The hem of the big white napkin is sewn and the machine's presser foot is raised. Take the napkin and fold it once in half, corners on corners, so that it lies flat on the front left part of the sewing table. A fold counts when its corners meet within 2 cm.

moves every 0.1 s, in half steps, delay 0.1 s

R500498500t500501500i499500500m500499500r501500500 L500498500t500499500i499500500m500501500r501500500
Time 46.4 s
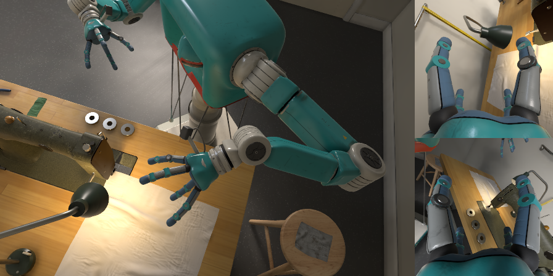C564 R438669400549522416413509452126t500427623i572500623m500572623r428500623e436702497 L489642286414533462464514592126t500573623i573500623m500427623r427500623e605643302

R504500495502502499500t500509500i491500500m500491500r509500500 L504504500504498498500t500491500i491500500m500509500r509500500e511476508
R510502485505504497500t500512500i488500500m500488500r512500500 L511514499510496497500t500488500i488500500m500512500r512500500e519444519
R516504480509506495500t500511499i489500499m500489499r511500499 L516524500513494495500t500489500i489500500m500511500r511500500e522422527
R517506477511506496500t500508499i490500499m500490499r510500499 L516528500517492493500t500492500i489500500m500511500r511500500e515428524
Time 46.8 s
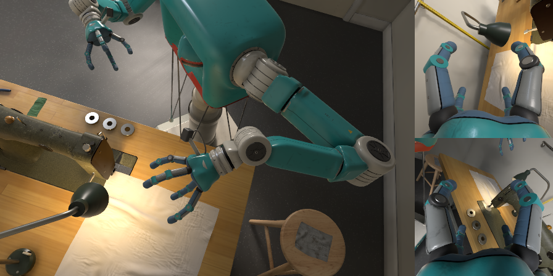C564 R440670398548523415412512454112t500438624i562500624m500562624r438500624e436702496 L491644285415536462463510592112t500563623i563500624m500437624r437500624e607637304

R518506474513506495500t500506500i489500500m500489500r511500500 L517530502519494492500t500494500i489500500m500511500r511500500
R519508469515508494500t500505500i488500500m500488500r512500500 L522532502521494493500t500495500i489500500m500511500r511500500
R525510466515508494500t500505500i488500500m500488500r512500500 L526536502523492492500t500495500i489500500m500511500r511500500
R525510466515508494500t500506500i488500500m500488500r512500500 L525540500522490490500t500494500i489500500m500511500r511500500
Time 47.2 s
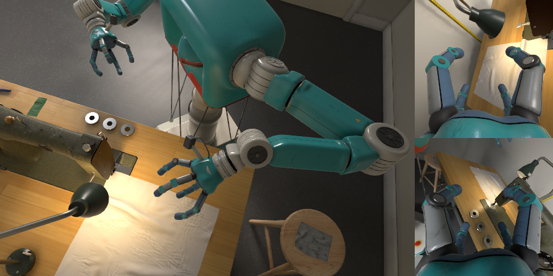C564 R444672392545530416411520460091t500446623i549500623m500549623r451500623e434702492 L495652286419546463458499591091t500555624i550500623m500450623r450500623e610628308

R523510467516510491500t500508500i488500500m500488500r512500500 L521540497520488491500t500492500i489500500m500511500r511500500e506510503
R524508464516510491500t500509500i488500500m500488500r512500500 L520540496520488491500t500491500i488500500m500512500r512500500e505514502
R524510464517508493500t500509500i488500500m500488500r512500500 L521538497520488491500t500491500i488500500m500512500r512500500e505516502
R523510467515508494500t500511500i495500500m500495500r505500500 L524538498521490493500t500491500i493500500m500507500r507500500e507526505
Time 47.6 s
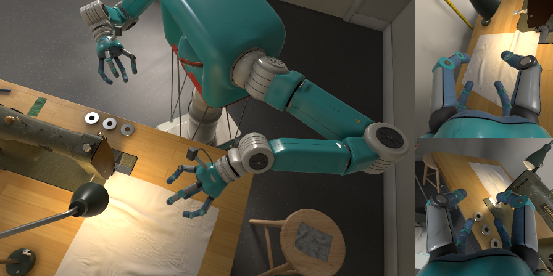C564 R449675384541538417410529468068t500455623i536500623m500536623r464500623e432701486 L500661285426557465450488586069t500545624i537500624m500463624r463500624e611630310

R523508467515510494500t500512500i495500500m500495500r505500500 L522536499521490493500t500488500i494500500m500506500r506500500e509528504
R525508466517510493500t500512500i497500500m500497500r503500500 L522536499520490491500t500487500i496500500m500504500r504500500e505526502
R524510464516508491500t500505499i489500497m500489497r511500497 L522538499522490490500t500494498i488500497m500512497r512500497e503530501
R522510465516508491500t500499500i499500500m500499500r501500500 L522538499522492490500t500499500i498500500m500502500r502500500e504530503
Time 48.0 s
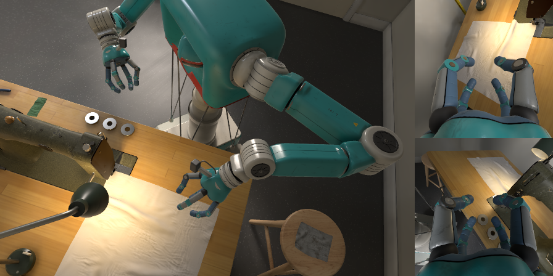C564 R454678377538546420410537478047t500469623i529500623m500529623r471500623e431700477 L505670285432566469443478579047t500531624i530500624m500470624r470500624e613635310

R525510466515508494500t500505499i493500498m500493498r507500498 L524538498521492493500t500498500e503532505
R525510466515510494500t500515495i484500493m500484493r516500493 L524538498521490493500e506532506
R523510467517510493500t500503500i503500501m500503501r497500501 L522536499520490491500i502500500m500498500r498500500e502534504
R524510464517508493500t500497502 L522538499522490490500e499536503
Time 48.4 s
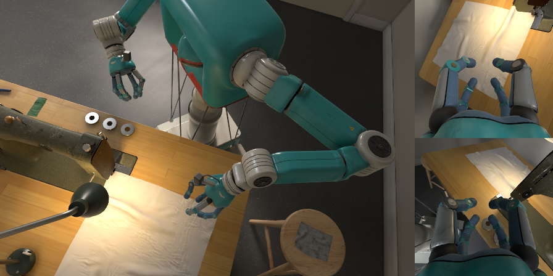C564 R459681370535553423411543489027t500478620i517500619m500517619r483500619e432699467 L510679285438575476436470571043t500529623i528500623m500472623r472500623e614642311

R524508464514508492500 L522538499523490492500e500538504
R523510467514508492500t500497501 L525544500523490492500e505536509
R522510470515508494500 L525548500520492491500e505526509
R520506471513508495500 L524550503513494495500e505514513
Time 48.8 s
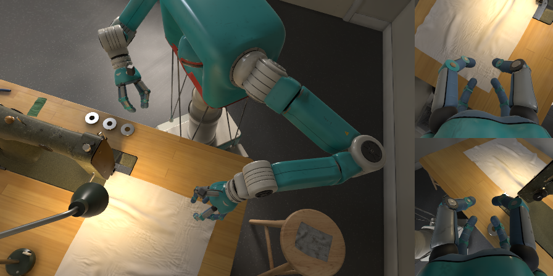C564 R463684363534559427413549498043t500472623i528500623m500528623r472500623e434697458 L515688285444581483430464561043t500528623i528500623m500472623r472500623e614650313

R518506474512506493500 L523554505509496495500
R517506477511506494500 L521550509
R515504481510504497500 L517542507502498499500
R512504484508504498500 L513534507
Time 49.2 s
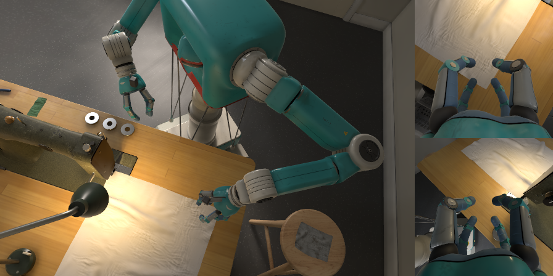C564 R467686357533565432415552508044t500471623i528500623m500528623r472500623e436695450 L520700286447584488427462556044t500528623i528500623m500472623r472500623e616653316

R511502487505504497500 L510526506
R505500493 L506514503
hold
hold
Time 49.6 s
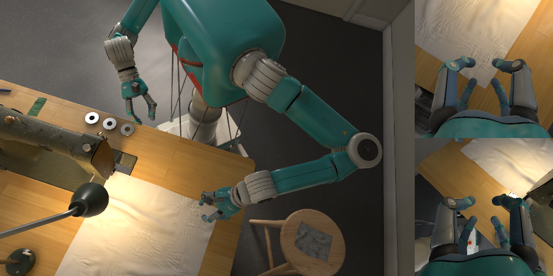C564 R469687355533567433416553512044t500471623i528500623m500528623r472500623e437694447 L522705287447584488426461556044t500528623i528500623m500472623r472500623e617656319

hold
hold
L500496500
R501496502 L500494500
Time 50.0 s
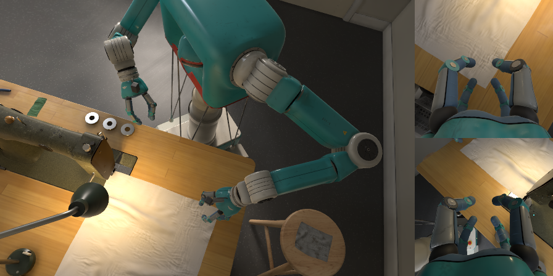C564 R469687355533567433416553511044t500471623i528500623m500528623r472500623e437694447 L522705287447584488426462556044t500528623i528500623m500472623r472500623e617656319

hold
hold
L504520498
L504540495
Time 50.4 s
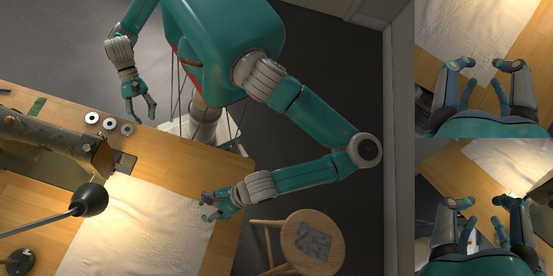C564 R469686355533567433416553511044t500471623i528500623m500528623r472500623e437694447 L522705287447584488426462556044t500528623i528500623m500472623r472500623e617656318

L504548495
L503548496
L501542497
L502532499
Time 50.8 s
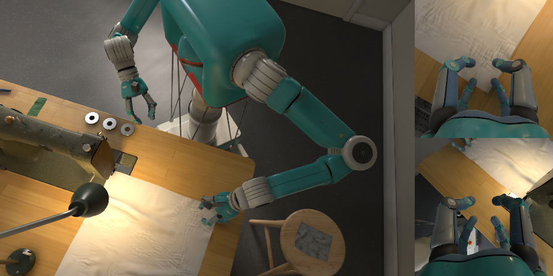C564 R469686355533567433416553511044t500471623i528500623m500528623r472500623e437694447 L522716286447584488426462556044t500528623i528500623m500472623r472500623e617660319

L500518500
L503510501
Lm500496502r496500502
Lm500495502r495500502
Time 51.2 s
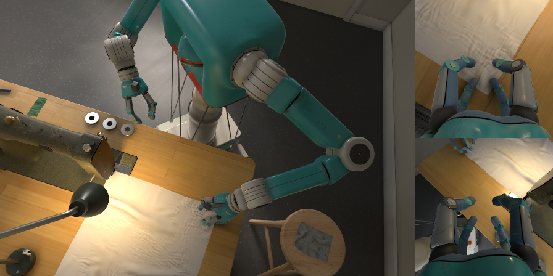C564 R469686355533567433416553511044t500471623i528500623m500528623r472500623e437694447 L522718286447584488427462556040t500528623i528500623m500475621r475500621e616662319

Lm500494503r494500503
Lt500496500i497500500m500498502r498500502
L504508500t500495500i495500500m500501502r501500502
L505510502t500495500m500502501r502500501
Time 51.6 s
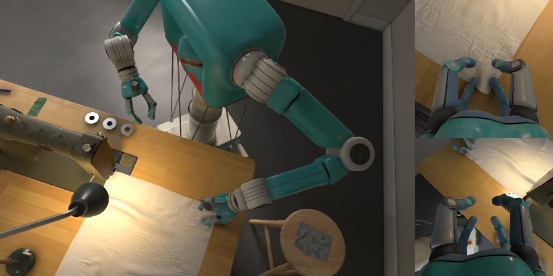C564 R469686355533567433416553511044t500471623i528500623m500528623r472500623e437694447 L522718286447584488426462556039t500528623i528500623m500476622r476500622e616662319

L505510502t500495500i495500500m500502501r502500501
L505508502t500495500i495500500m500501502r502500502
L507508501t500495500i495500500m500501502r501500502
L507508501t500495500i495500500m500501502r501500502
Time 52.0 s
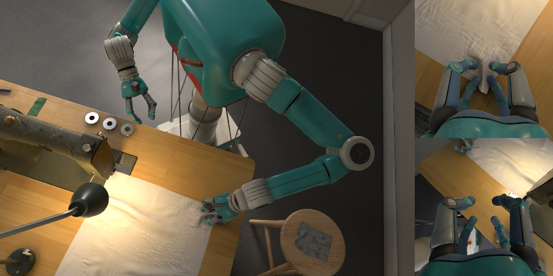C564 R469686355533567433416553511044t500471623i528500623m500528623r472500623e437694447 L523719286447584488426462556023t500520623i522500623m500483621r484500621e617662320

L505508502t500495500i495500500m500501502r501500502
L505508502t500495500i495500500m500501502r501500502
L505508502t500495500i495500500m500501502r501500502
L505508502t500495500i495500500m500501502r501500502
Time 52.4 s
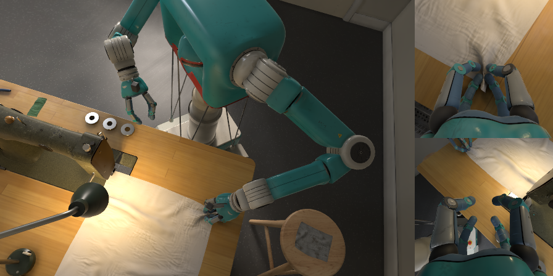C564 R469686355533567433416553511044t500471623i528500623m500528623r472500623e437694447 L524720287447584488427462556011t500514623i516500623m500490621r490500621e617662321

L505508502t500495500i494500500m500501502r501500502
L507508501t500495500i494500500m500502502r502500502
L508510502t500495500i494500500m500503501r503500501
L508512502t500494499i494500499m500504500
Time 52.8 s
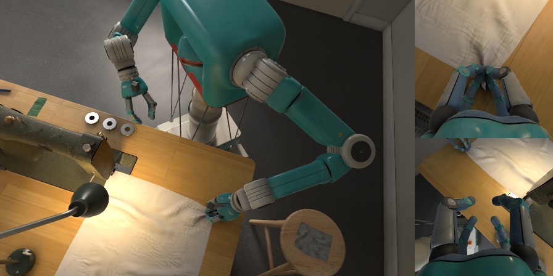C564 R469686355533567433416553511044t500471623i528500623m500528623r472500623e437694447 L524719287446583487427461556004t500509624i510500624m500491623r491500623e618662322

Lt500493499i493500499m500499500r499500500
Lt500492499i491500501
Lt500497498i490500500
Lt500491495i483500495m500506497r507500497
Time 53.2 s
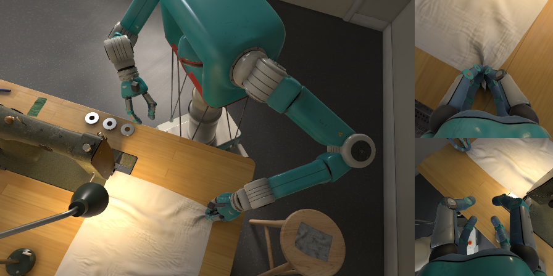C564 R469686355533567433416553511044t500471623i528500623m500528623r472500623e437694447 L525720287446583487427461556003t500507626i509500628m500491623r491500623e618662322

Lt500477485i469500475m500524484r525500484
Lt500467473i458500453m500537467r537500466
Lt500463466i456500442m500540457r540500456
Lt500468469i459500447m500540458r540500457
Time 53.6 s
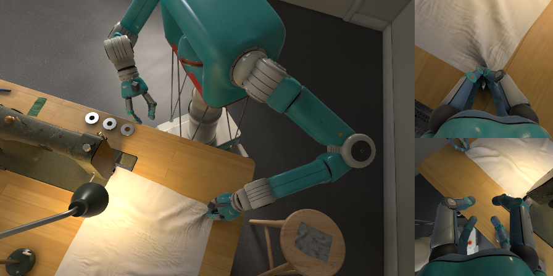C564 R469686355533567433416553511044t500471623i528500623m500528623r472500623e437694447 L525720287446583487427461556000t500502623i503500625m500492622r492500622e618662322

Lt500469470i459500449r540500458
Re481486503
R504496498e453464510 Lt500470472
Re437446514 Lt500469471
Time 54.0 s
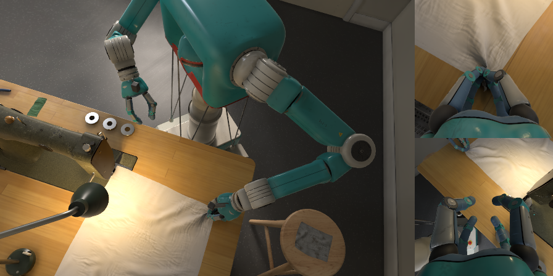C564 R469686355533567433416553512044t500471623i528500623m500528623r472500623e436693447 L525720287446583488427461556000t500502622i504500625m500493622r493500622e618662322

Re437438514
R502498499e440432512
R504498498500498500500e447430508 Li457500448
R502500492501498502500e461434499 L506506503
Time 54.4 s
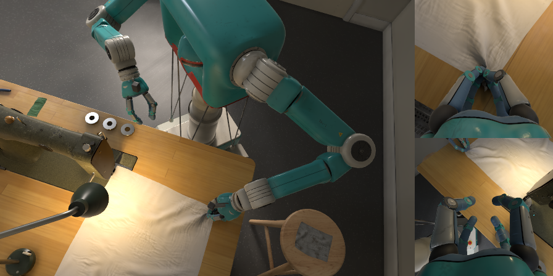C564 R469687355532567433416553512044t500471623i528500623m500528623r472500623e423680450 L525720287446584488427461556000t500501622i505500625m500493622r493500622e618662322

R503514473506500503500e488456477 L514492508
R507528455511500503500e513480457 L526480513500502500500
R511536441515500506500 L538474525499506503500e528494551
R510542435515500507500 L550478534499510503500e532512576
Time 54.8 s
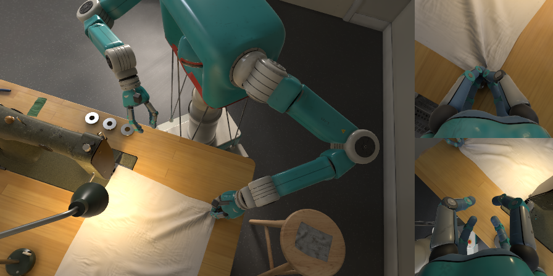C564 R470691348531571437415550515044t500471623i528500623m500528623r472500623e419670445 L529718289447584488427461557000t500501622i505500625m500493622r492500622e620660325

R509544433515498507500 L559486536499514503500e528526589
R508544436515498507500 L561492537499518503500e521530593
R508538443513500507500 L560494538499518503500e513530591
R510532451510500506500 L557496537499516503500e506528586
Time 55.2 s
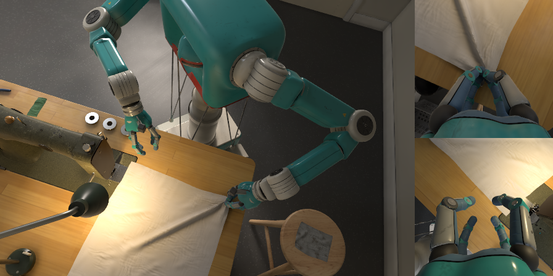C564 R471701334527580446412543519044t500471623i528500623m500528623r472500623e428667431 L541715297444583494434460564000t500501622i505500625m500493622r492500622e626664343

R507526459509500504500 L550496532501514502500e501526572
R506520469506500503500e530482468 L536496524501510502500e497520552
R503510485504500503500 L518498513500506500500e498510526
L506498503500502500500
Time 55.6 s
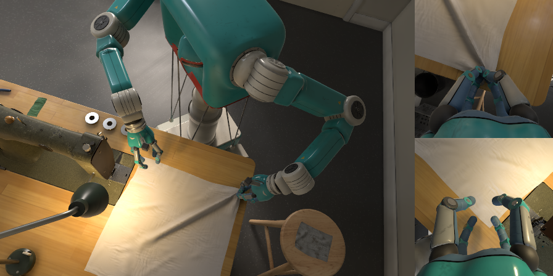C564 R472707326524584451410539522044t500471623i528500623m500528623r472500623e437664422 L550715303443582499441459569000t500501622i505500625m500493622r492500622e627669358

hold
R498498501
hold
hold
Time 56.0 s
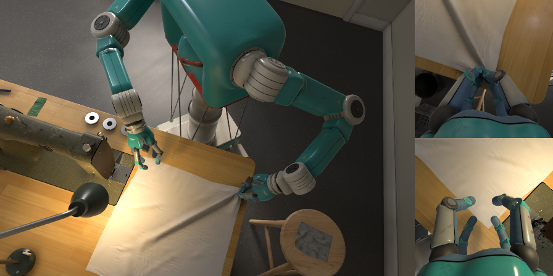C564 R472707326524584451410539522044t500471623i528500623m500528623r472500623e437663421 L550715303443582499441459570000t500501622i505500625m500493622r492500622e627669359

hold
R499498498
hold
hold
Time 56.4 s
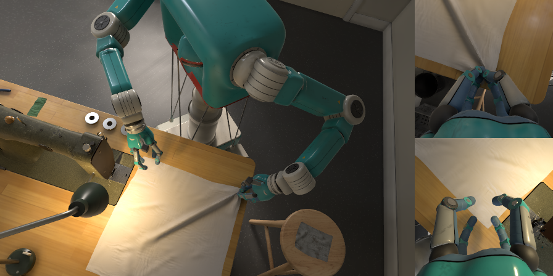C564 R472707326524584451410539522044t500471623i528500623m500528623r472500623e437663421 L550715303443582499441459570000t500501622i505500625m500493622r493500622e627669359

hold
hold
hold
hold
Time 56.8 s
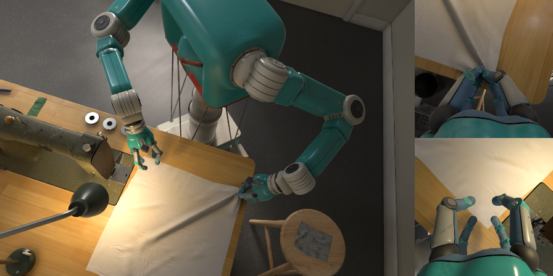C564 R472707326524584451410539522044t500471623i528500623m500528623r472500623e437663421 L550715303443582499441459570000t500501622i505500625m500493622r493500622e627669359

hold
hold
hold
hold
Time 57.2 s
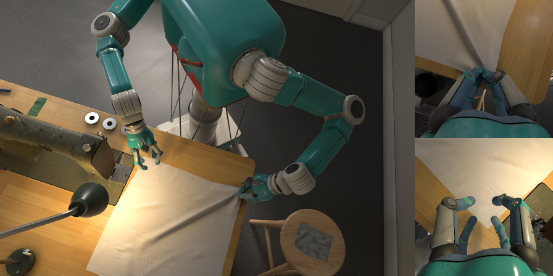C564 R472707326524584451410539522044t500471623i528500623m500528623r472500623e437663421 L550715303443582499441459570000t500501622i505500625m500493622r493500622e627669359

hold
hold
hold
hold
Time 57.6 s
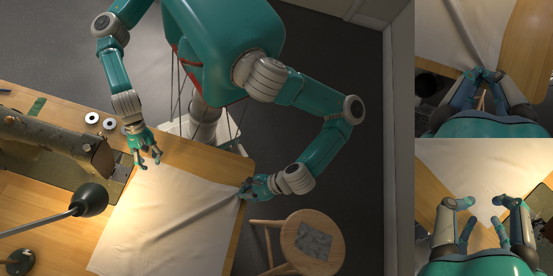C564 R472707326524584451410539522044t500471623i528500623m500528623r472500623e437663421 L550715303443582499441459570000t500500622i505500625m500493622r493500622e627669359

Lt500471472
hold
hold
hold
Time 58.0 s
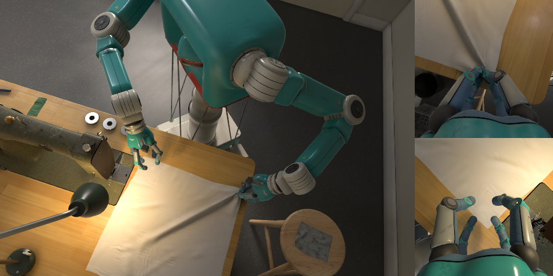C564 R472707326524584451410539522044t500471623i528500623m500528623r472500623e437663421 L550715303443582499441459570000t500500622i505500625m500493622r493500622e627669359

hold
hold
R492516502
R486536503
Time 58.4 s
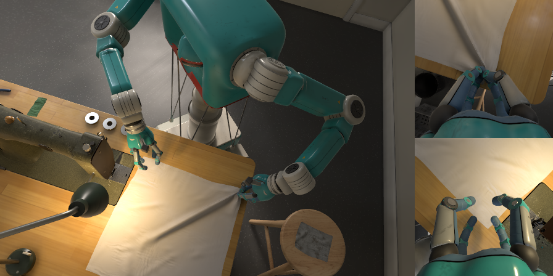C564 R472707326524584451410539522044t500471623i528500623m500528623r472500623e437663421 L550715303443582499441459570000t500500621i505500625m500493622r493500622e627669359

R485546501
R489544501
R496538500
R500532500e504506500
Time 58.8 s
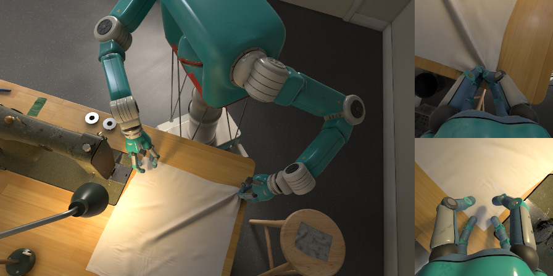C564 R468717326524584451410538522044t500471623i528500623m500528623r472500623e438667423 L550715303443582499441459570000t500500621i505500625m500493622r493500622e627669359

R501518502
Rm500504502 L500500500
Rm500506502r494500502
R500512500m500508503r493500503
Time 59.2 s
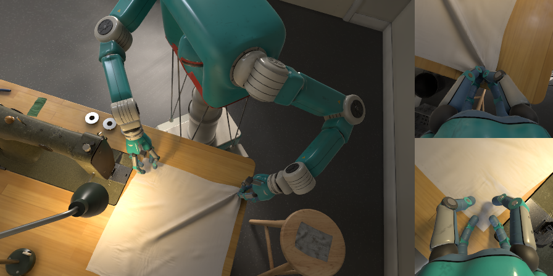C564 R468718326524584451410539522039t500471623i528500623m500523621r477500621e438668423 L550715303443582499441459570000t500500621i505500625m500493622r493500622e627669359

Rm500509503r491500503
Rm500510504r490500504
Rt500503500i497500500m500504503r496500503
R499512503t500505500i495500500m500500502r500500502 L497498499e496510502
R497512504t500505500i495500500m500499502r501500502 L496498500e492518502
R498510505t500505500i495500500m500499502r501500502 L494498501e490520503
